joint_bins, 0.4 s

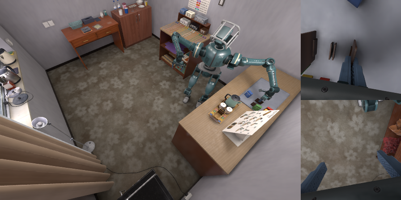R joints -7 111 12 128 109 -81 40, 325 -342 204, 0 0 -100, 0 100 0, 110. L joints 74 114 -99 88 98 -66 38, 178 672 46, 0 1 -100, -92 39 0, 3. Torso joints 366. Base. Camera 1489 2 1298, -45 -30 -84, -52 86 -3

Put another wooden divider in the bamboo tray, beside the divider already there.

128 128 128 128 128 128 128 255 125 135 159 136 127 101 133 0 128 128 128 128
